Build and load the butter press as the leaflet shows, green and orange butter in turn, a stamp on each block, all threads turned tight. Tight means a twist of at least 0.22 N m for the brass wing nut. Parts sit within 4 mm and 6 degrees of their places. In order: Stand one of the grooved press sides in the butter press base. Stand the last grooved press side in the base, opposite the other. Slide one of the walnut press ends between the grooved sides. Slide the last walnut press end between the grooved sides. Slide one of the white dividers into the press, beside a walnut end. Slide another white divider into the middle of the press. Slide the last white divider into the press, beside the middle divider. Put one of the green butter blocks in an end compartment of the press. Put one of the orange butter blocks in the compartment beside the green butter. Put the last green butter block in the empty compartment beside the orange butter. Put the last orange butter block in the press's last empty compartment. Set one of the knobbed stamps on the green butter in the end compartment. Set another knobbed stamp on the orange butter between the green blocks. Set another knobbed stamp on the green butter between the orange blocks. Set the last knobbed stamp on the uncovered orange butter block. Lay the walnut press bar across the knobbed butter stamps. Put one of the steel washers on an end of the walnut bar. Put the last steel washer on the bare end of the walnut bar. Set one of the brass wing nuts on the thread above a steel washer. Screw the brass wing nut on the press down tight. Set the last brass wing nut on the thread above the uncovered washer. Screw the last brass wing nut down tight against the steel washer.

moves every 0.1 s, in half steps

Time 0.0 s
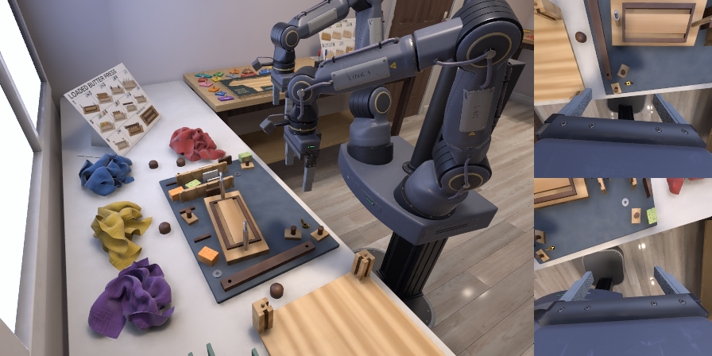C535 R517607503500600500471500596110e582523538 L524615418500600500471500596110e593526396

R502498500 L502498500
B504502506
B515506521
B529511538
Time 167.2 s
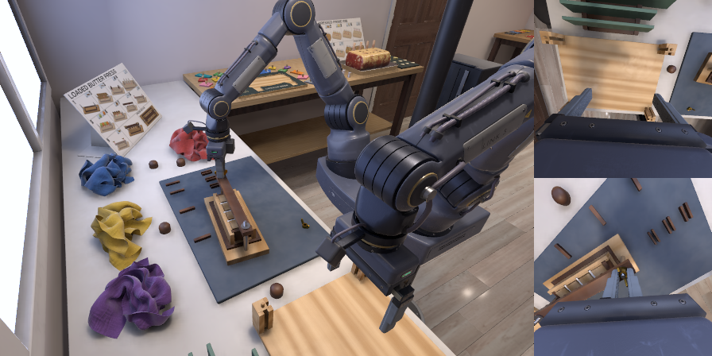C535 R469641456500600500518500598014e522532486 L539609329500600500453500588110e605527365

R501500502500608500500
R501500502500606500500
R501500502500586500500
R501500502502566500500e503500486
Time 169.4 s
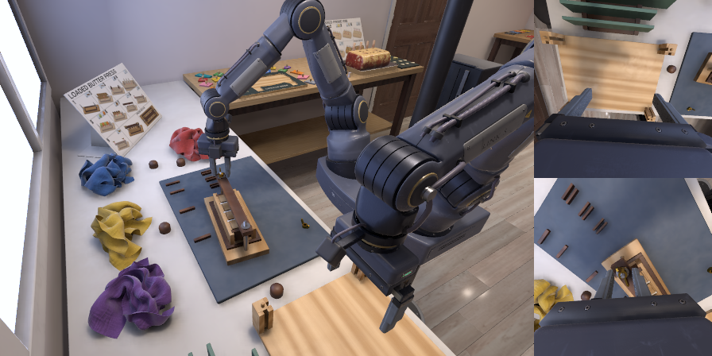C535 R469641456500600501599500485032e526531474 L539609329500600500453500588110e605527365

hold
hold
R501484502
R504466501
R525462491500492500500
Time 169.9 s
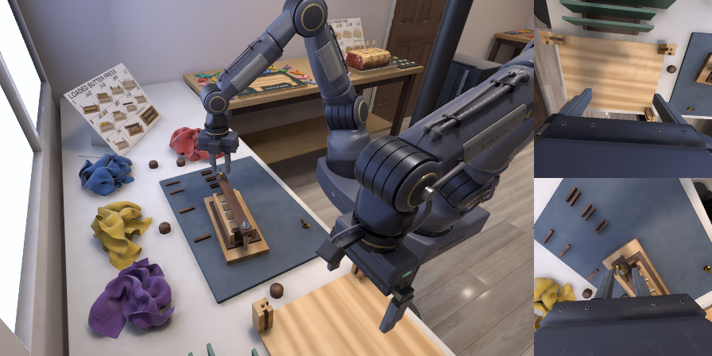C535 R470636455500600501599500486032e528530475 L539609329500600500453500588110e605527365

R555470478500482500503
R577488469500478500500
R588508465500476500500
R591522464500476500500
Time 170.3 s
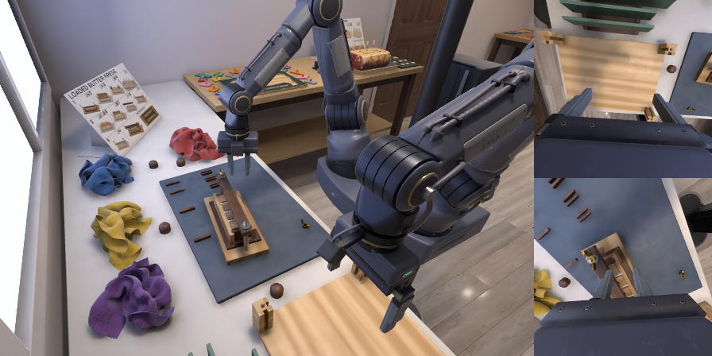C535 R487635448500600501600500503035e536525478 L539609329500600500453500588110e605527365

R593528462498474500500
R593528464498476500500
R590528466500476500500
R588528465500476500500
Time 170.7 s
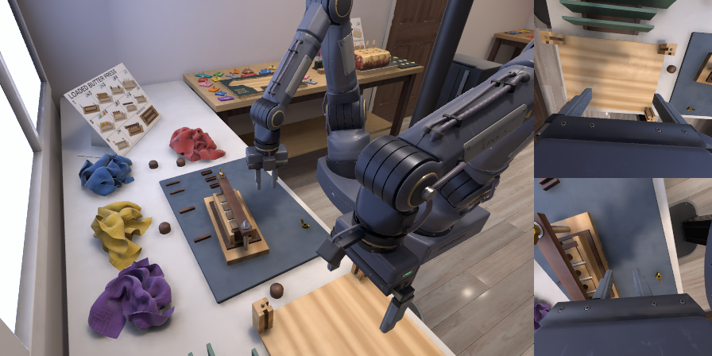C535 R507642440500600501598500522035e542523476 L539609329500600500453500588110e605527365

R591528464498476500500
R588530465498476500500
R586534467500476500500
R580544468500476498500
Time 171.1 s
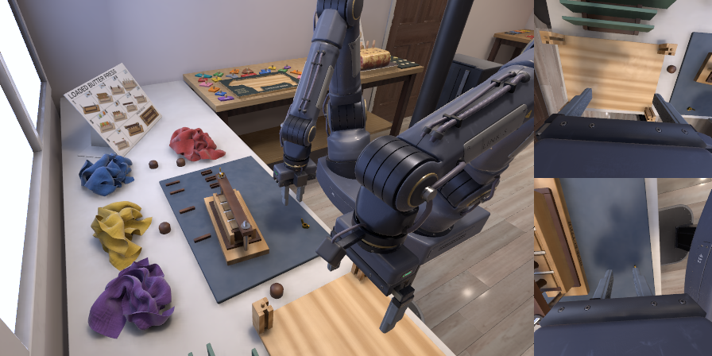C535 R526650432499600500592500540035e547524468 L539609329500600500453500588110e605527365

R570552471499476498500
R549552483498482500500
R524542493498488500500
R509524498
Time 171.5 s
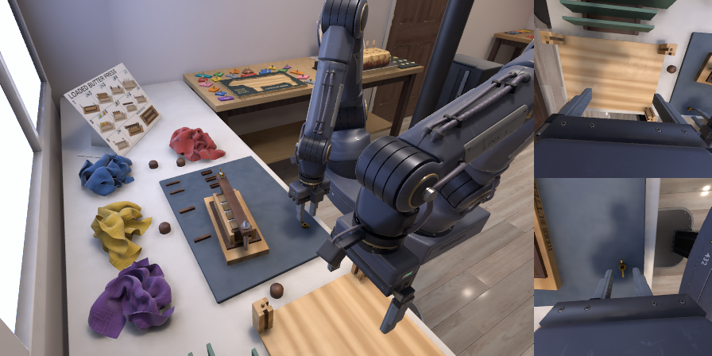C535 R535660428500600500586500550035e548528455 L539609329500600500453500588110e605527365

R502508500500498500500
hold
hold
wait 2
R499498504
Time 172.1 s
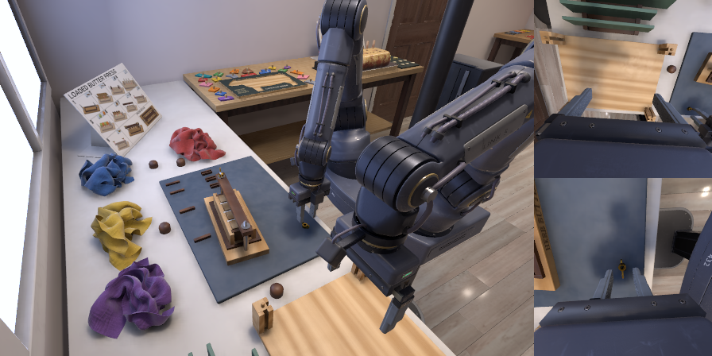C535 R535660428500600500586500551035e547529454 L539609329500600500453500588110e605527365

hold
hold
hold
R500518500
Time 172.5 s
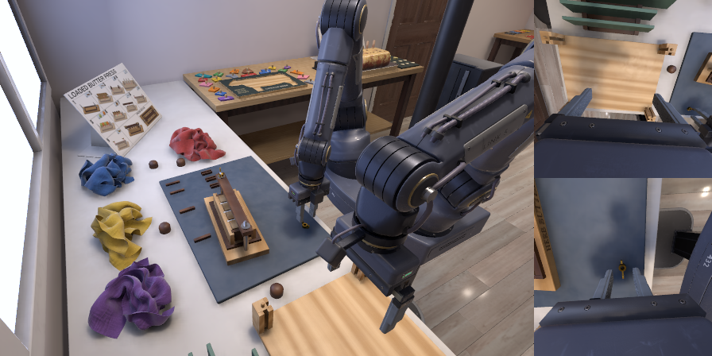C535 R534661428500600500586500551035e547529454 L539609329500600500453500588110e605527365

R500536500498498500500
R500540500
R500532502500500500500
R501518502
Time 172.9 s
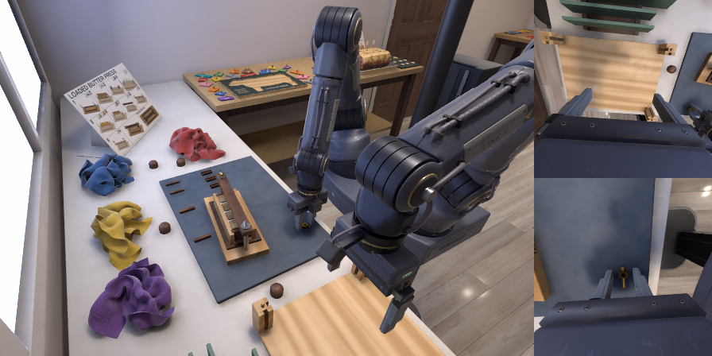C535 R534669428500600500586500551035e544534447 L539609329500600500453500588110e605527365

hold
hold
R500498502500500500465
hold
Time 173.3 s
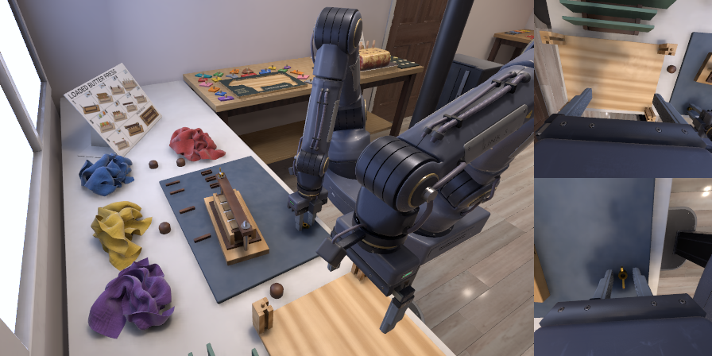C535 R534669428500600500586500551035e543535447 L539609329500600500453500588110e605527365

hold
R501500502
hold
hold
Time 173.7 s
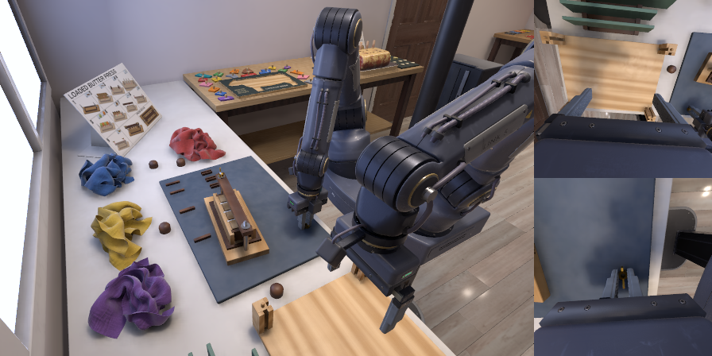C535 R534669428500600500586500551015e543535447 L539609329500600500453500588110e605527365

R501496502
R501480502
R496462499
R473446485497494503500
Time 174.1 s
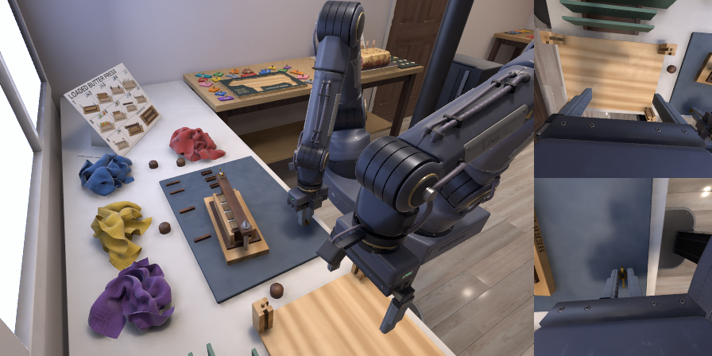C535 R533663427500600500585500552015e545532450 L539609329500600500453500588110e605527365

R446440469497490505500e494476550
R432442457497490505500
R425446453496490507500
R423448453494490507500
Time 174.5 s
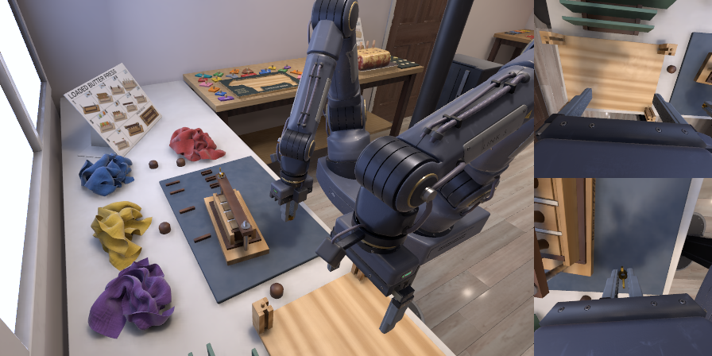C535 R518651418495600496581506559015e543528459 L539609329500600500453500588110e605527365

R423446453494490507500
R424448455494490507500
R425448453494488507500
R425450453495488505500
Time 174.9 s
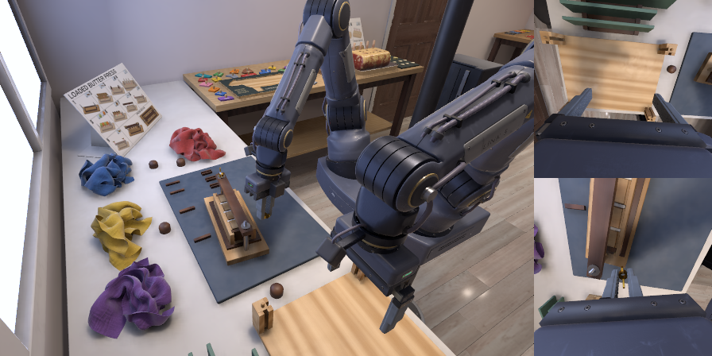C535 R501639407491599492575512565015e539529461 L539609329500600500453500588110e605527365

R430456457495490505500
R450476470497494505500
R473498483497496503500
R489504495
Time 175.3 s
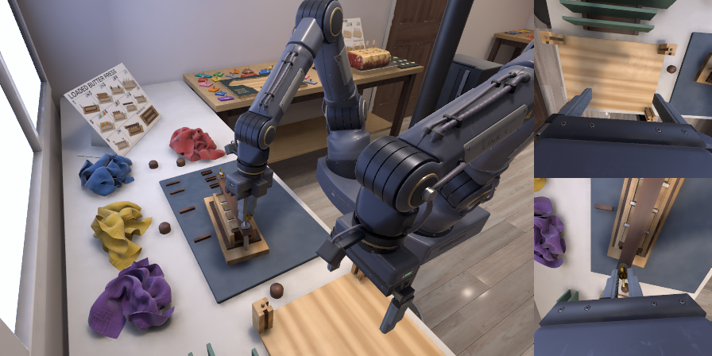C535 R491635401489599490572515568015e535532459 L539609329500600500453500588110e605527365

hold
hold
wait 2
R502500500
R504498501
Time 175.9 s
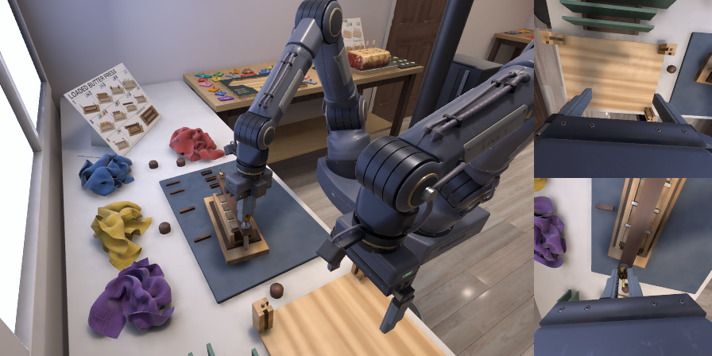C535 R491636401489599489572515568015e534532459 L539609329500600500453500588110e605527365

hold
R501498502
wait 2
R501502502
R501506502
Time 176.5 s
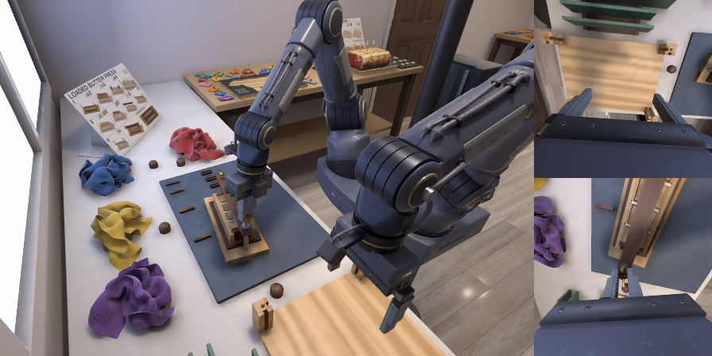C535 R491636401489599489572515568015e534532459 L539609329500600500453500588110e605527365

R500510502502498500500
R500508502
R500504502
R500502502
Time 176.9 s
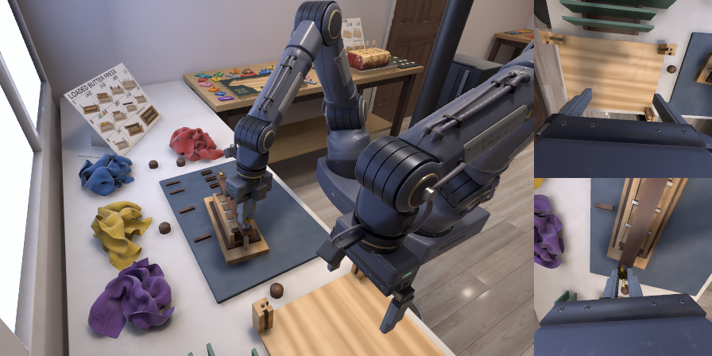C535 R491638401489599490571515569015e534533458 L539609329500600500453500588110e605527365

R500502500
R500500500506500493500
R500502502513500487500
R501504504514500485500
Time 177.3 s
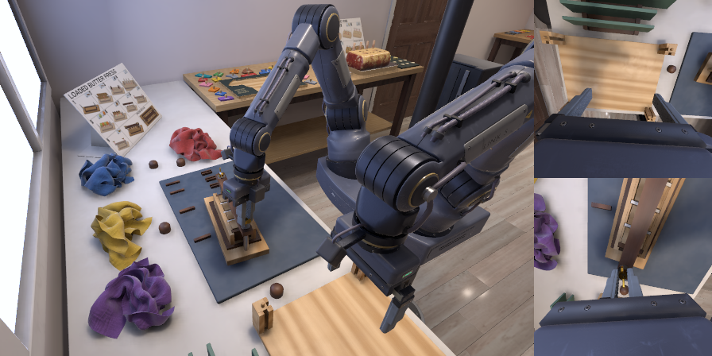C535 R491638401494600495572507569015e532535456 L539609329500600500453500588110e605527365

R503504503511500488500
R501506502
R501508502
R501506502500500500500
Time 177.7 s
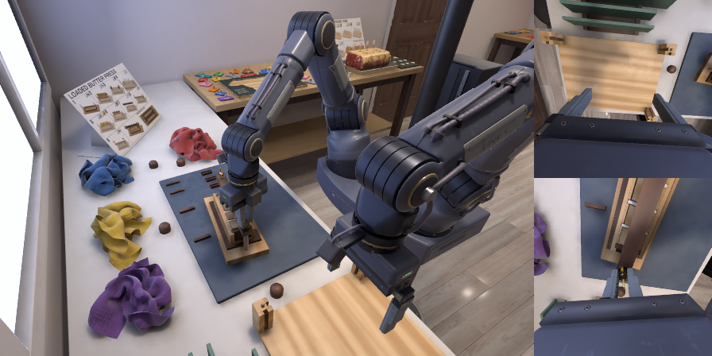C535 R491640401500600500572500569015e530537453 L539609329500600500453500588110e605527365

hold
hold
R501502504500546500500
R501502504500592500500
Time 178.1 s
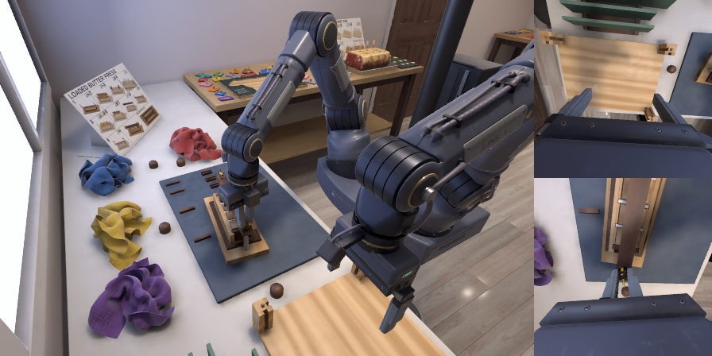C535 R491640401500600500586500550015e531537452 L539609329500600500453500588110e605527365

R503502503500608500500
R503502503500610500500
R503502503502610500500e525504473
R503502503502602500531
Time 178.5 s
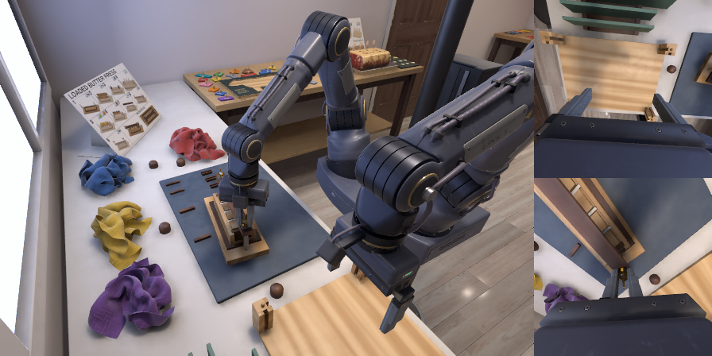C535 R491640401500600500596500472015e537537447 L539609329500600500453500588110e605527365

R503502503500566500500
R503502503500530502500
hold
hold
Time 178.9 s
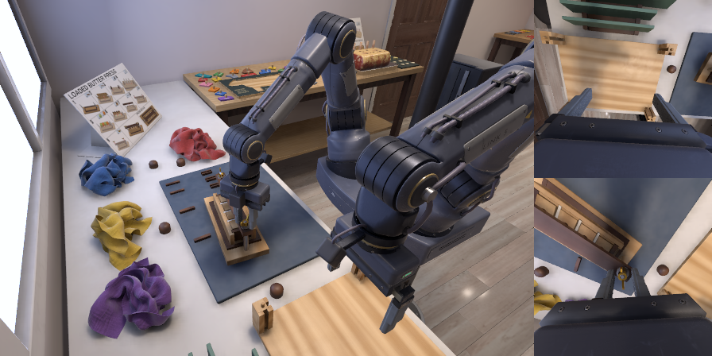C535 R491640401500600500588500452037e539538445 L539609329500600500453500588110e605527365

hold
hold
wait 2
R525490516500494500500
R549484528500488500500
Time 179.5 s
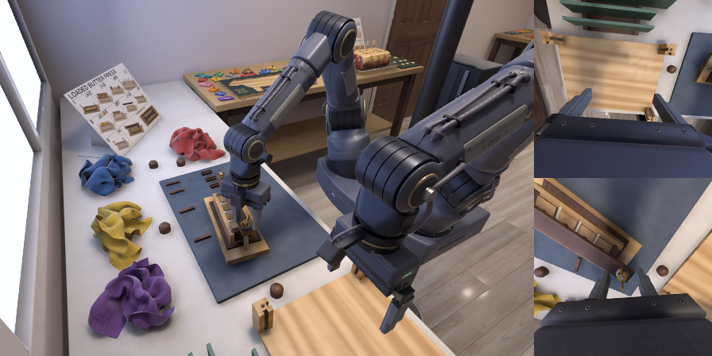C535 R493640402500600500588500453046e541536446 L539609329500600500453500588110e605527365

R556484513500484500500
R548492489500484500500
R529496466500486498500
R508498450500486498500
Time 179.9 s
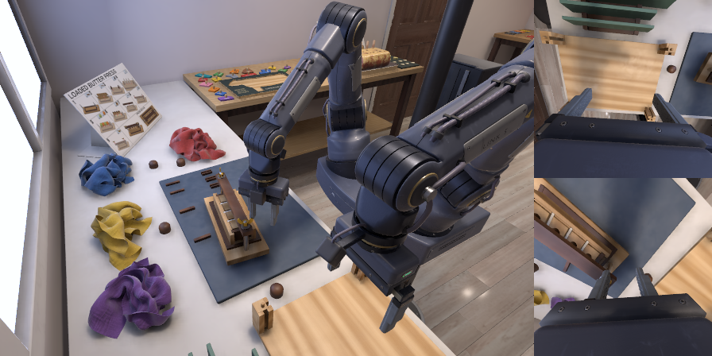C535 R502638400500600500593500463046e546533447 L539609329500600500453500588110e605527365

R483500451498486500500
R465500465498484500500
R456500496500484500500
R456500520500486500500
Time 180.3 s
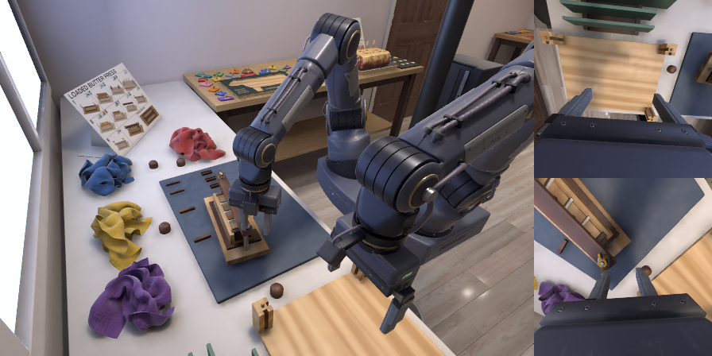C535 R496638393500600501597500474045e541538443 L539609329500600500453500588110e605527365

R471500544498486500500
R492500562498486501500
R516498563500486502500
R537498550502486500500
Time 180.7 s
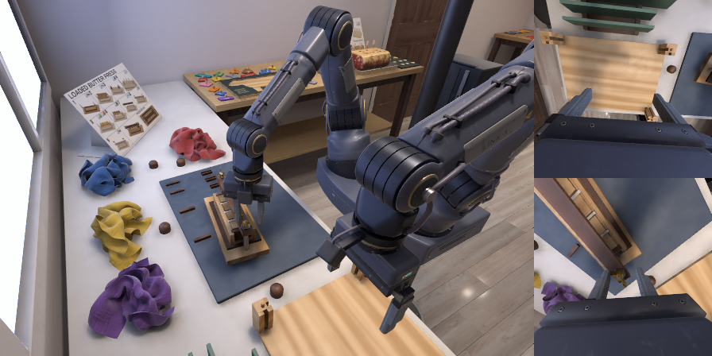C535 R494638404500600499599500485046e539534450 L539609329500600500453500588110e605527365

R547498517500486500500
R547500491500486500500
R535500465500484498500
R514500448500484498500
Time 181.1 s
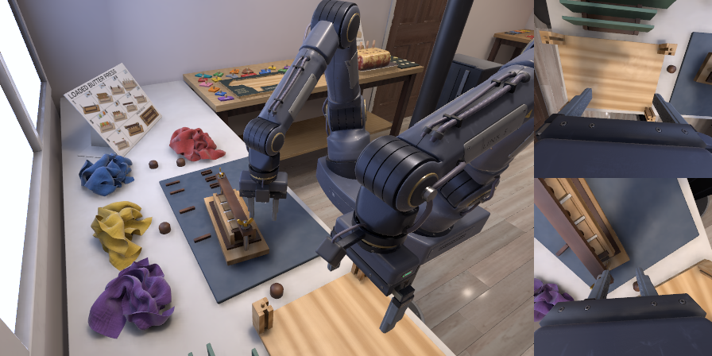C535 R503638403500600500600500496046e543532451 L539609329500600500453500588110e605527365

R489500450500486500500
R469500464500486500500
R455498491498484500500
R454498522498486500500
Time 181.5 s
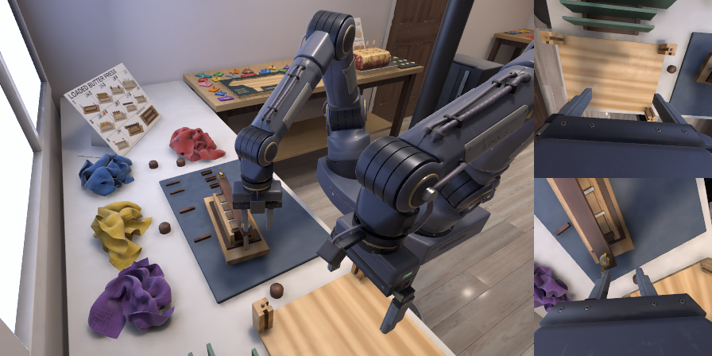C535 R497638395500600500600500507045e538537446 L539609329500600500453500588110e605527365

R466498547500486502500
R485498562500486502500
R510500560500486500500
R532500547500486500500
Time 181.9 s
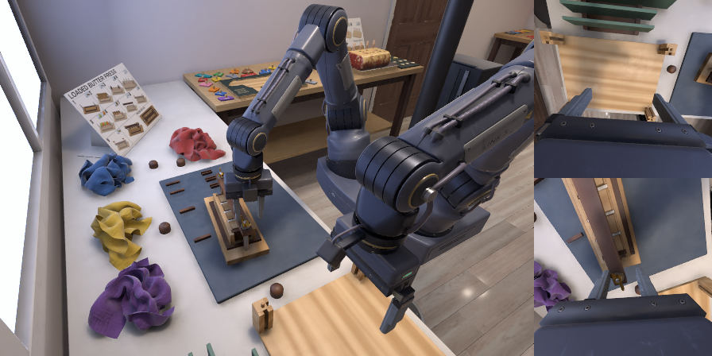C535 R494638406500600500598500518046e536533454 L539609329500600500453500588110e605527365

R545498517500486500500
R547498491500486500500
R537498466500484498500
R520500449500484498500
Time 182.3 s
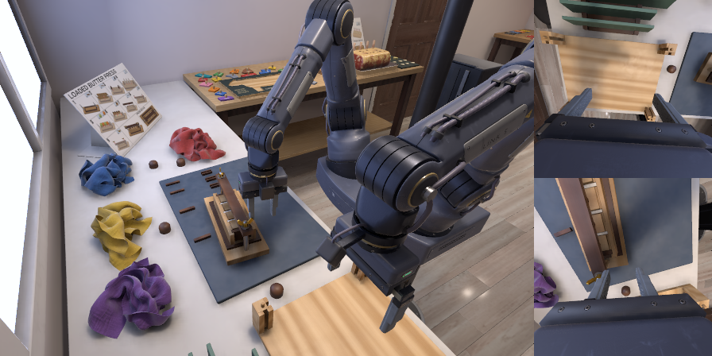C535 R502638405500600500596500529046e540531455 L539609329500600500453500588110e605527365

R493500451500486500500
R469500464500486500500
R453500491498484500500
R450500519498484500500
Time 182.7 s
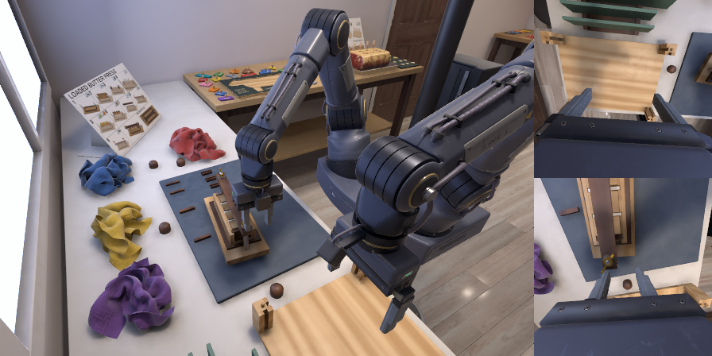C535 R497638398501600500592499540045e536536450 L539609329500600500453500588110e605527365

R461498544500486502500e472496532
R478498558500486502500e482486541
R502498560500486500500
R528498546500486500500
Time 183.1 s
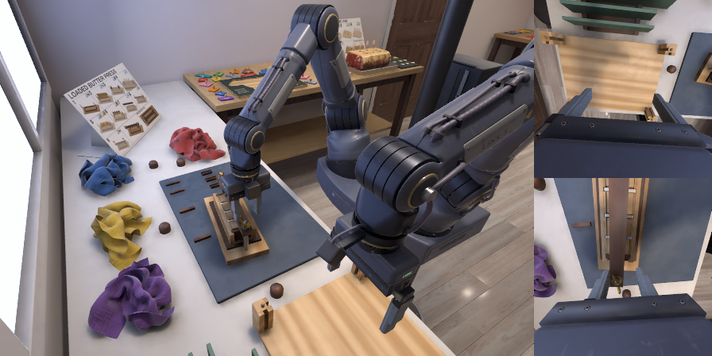C535 R492638408500600500587500550046e532533458 L539609329500600500453500588110e605527365

R545500519500486500500
R551500492500486500500
R541500467500486500500
R522498452500486500500
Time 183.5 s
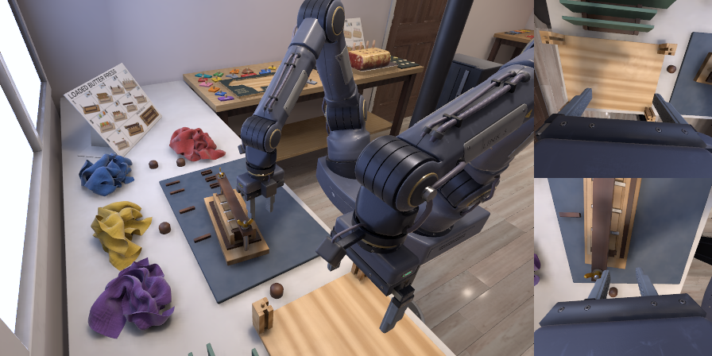C535 R501639407500600500581500559046e536531458 L539609329500600500453500588110e605527365

R495498453500486500500
R471500464500484500500
R453500491500484500500
R448500512498486500500
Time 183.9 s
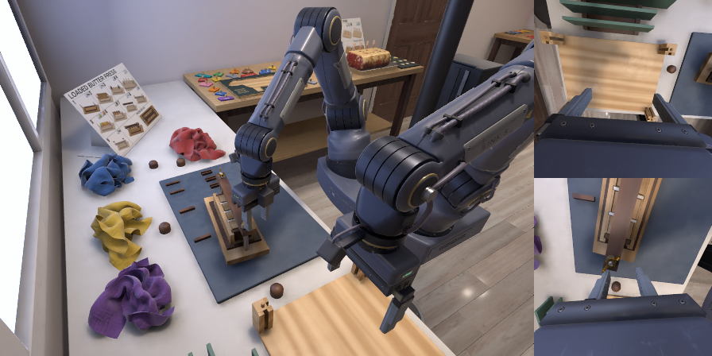C535 R496639400500600501574499568045e532535453 L539609329500600500453500588110e605527365

R462498512
R481498504
hold
R500500502
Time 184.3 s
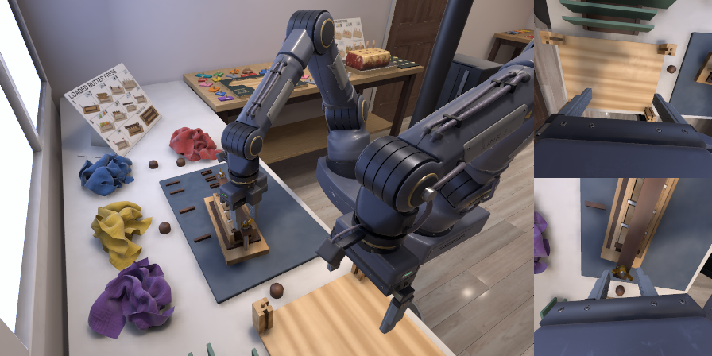C535 R491639401500600500571500570046e529537454 L539609329500600500453500588110e605527365

hold
hold
R502506500
R502514500500492500500
R501512502500460500500
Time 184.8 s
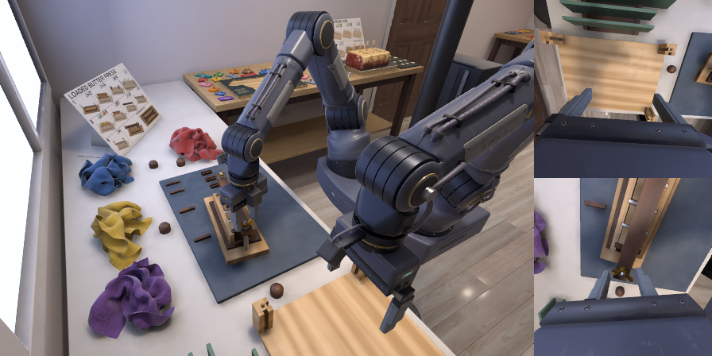C535 R491640401500600500570500572046e529537453 L539609329500600500453500588110e605527365

R500502502500424500460
R500498502500408500460
R501498502500410500460
R501498502500444500500
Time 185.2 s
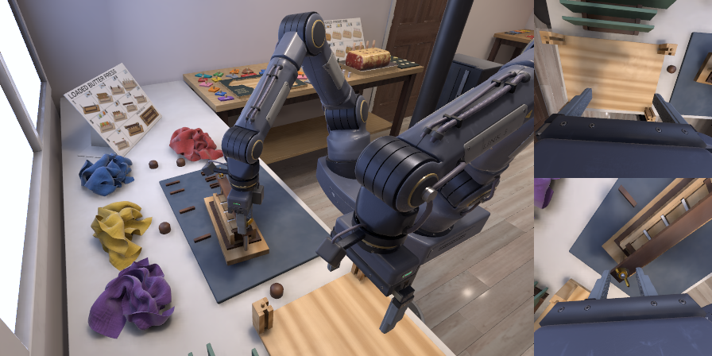C535 R491641401500600500515500599039e524539457 L539609329500600500453500588110e605527365

R501498502500480500461
hold
hold
hold
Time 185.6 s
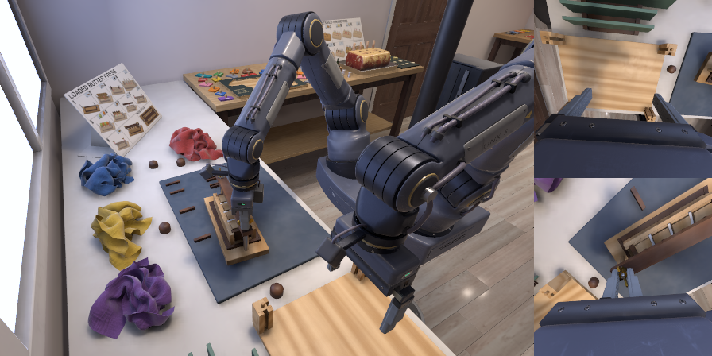C535 R491641401500600500506500600014e524539457 L539609329500600500453500588110e605527365

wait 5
R501500504
hold
hold
R501500504500544500500
R501500504500588500500
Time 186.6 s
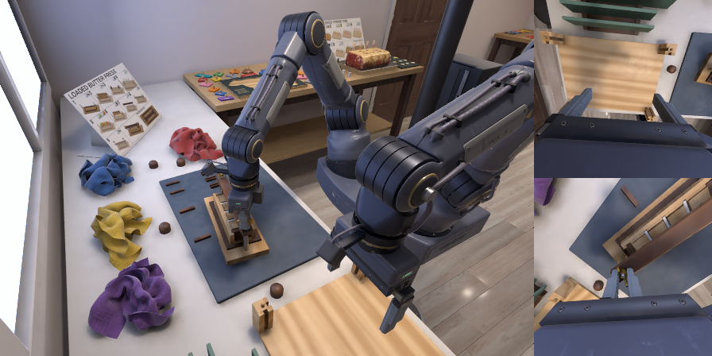C535 R491641401500600500528500596014e525538457 L539609329500600500453500588110e605527365

R501500504500604500500
R501500504500604500500
R501500504502586500500
R501500504502566500500
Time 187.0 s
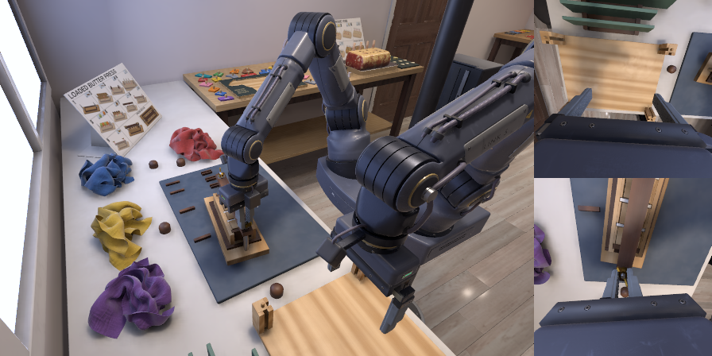C535 R491641401500600500583500556014e530538452 L539609329500600500453500588110e605527365

R501500504500558500500
R501500504500558500500
R501500504502556500500e511502488
R501500504502556500500
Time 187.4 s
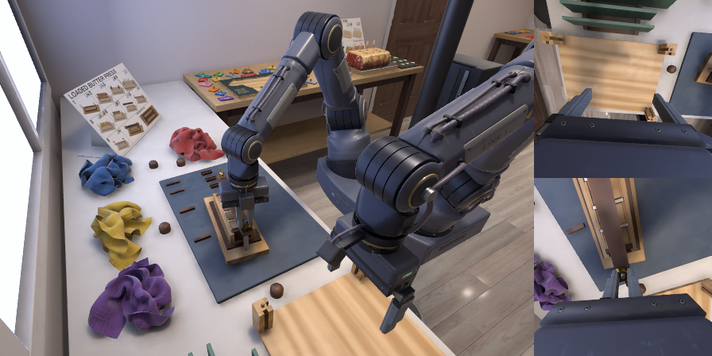C535 R491641401500600500598500517014e533537450 L539609329500600500453500588110e605527365

R501500504500558500500
R501500504500554502500
R501500504502542500500
R501500504502528500500
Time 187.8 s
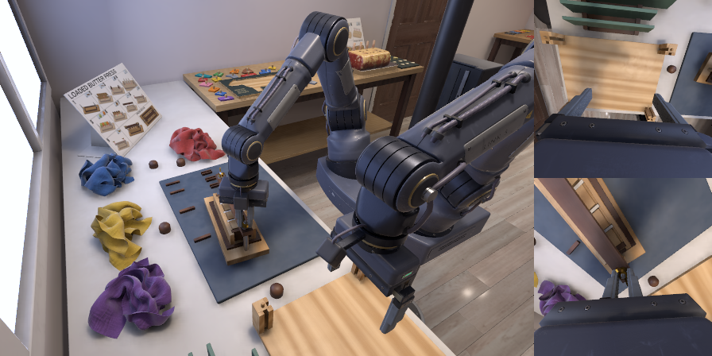C535 R491641401500600500599500484014e536537447 L539609329500600500453500588110e605527365

R501498502500492500500
R501498502498484500500
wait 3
R501498502500500500518
hold
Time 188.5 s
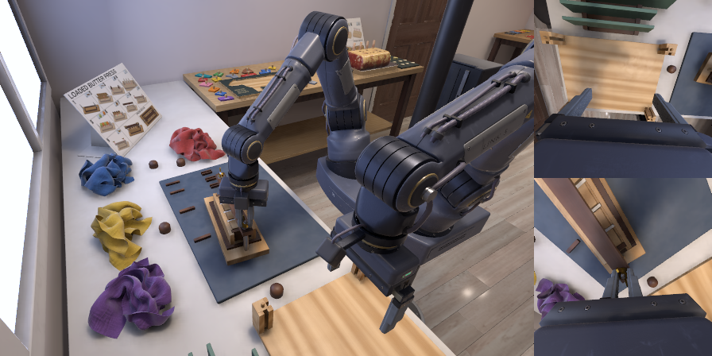C535 R491641401500600499599500489014e536537447 L539609329500600500453500588110e605527365

hold
hold
hold
hold
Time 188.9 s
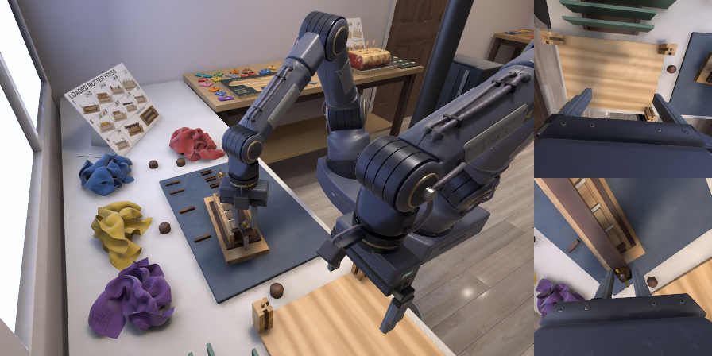C535 R491641401500600499599500489032e536537447 L539609329500600500453500588110e605527365

R500492502
R500474502
R503448505
R508420510
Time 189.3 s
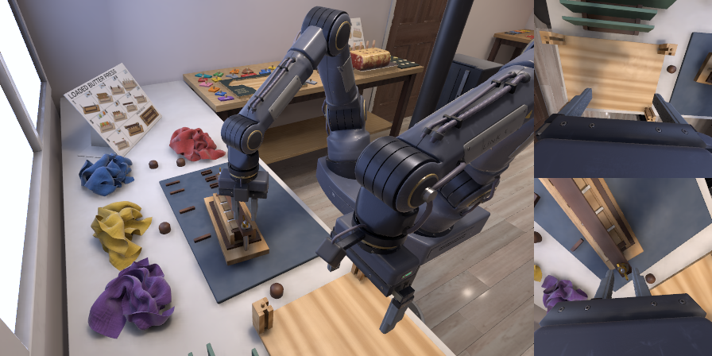C535 R491633401500600499599500489032e537535450 L539609329500600500453500588110e605527365

R518406521
R536410539
R550428559500500500540
R561446572500500500540
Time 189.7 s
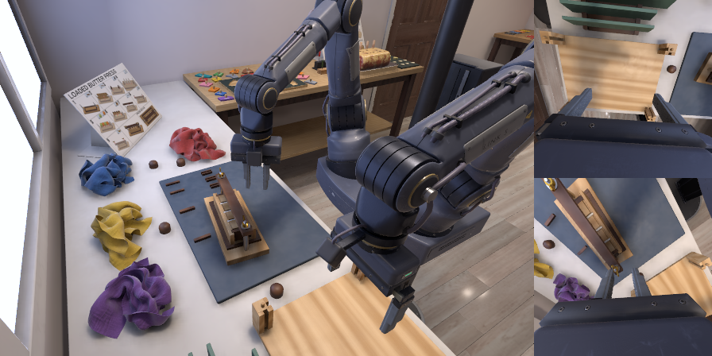C535 R500615411500600499599500489032e546526463 L539609329500600500453500588110e605527365

R561466572502500500540
R550480559502500500540
R532488538500500500538
R516494518
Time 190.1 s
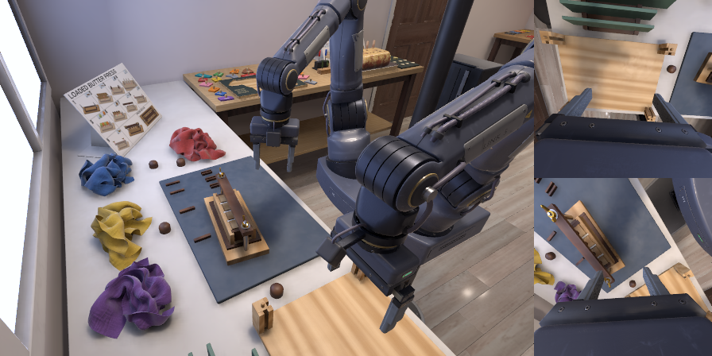C535 R509611421499600498599500489072e552520478 L539609329500600500453500588110e605527365

hold
hold
hold
hold
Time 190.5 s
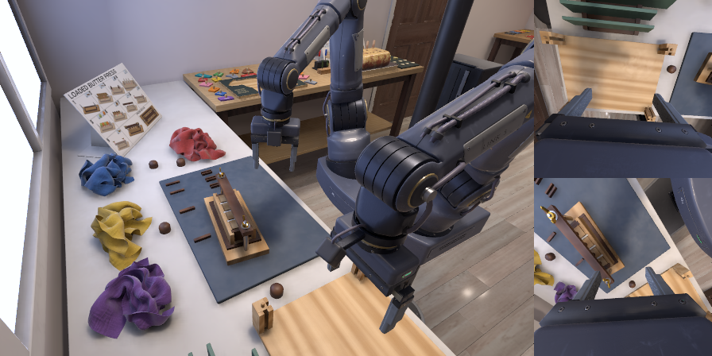C535 R509611421500600499599500489079e553520479 L539609329500600500453500588110e605527365

hold
hold
hold
hold
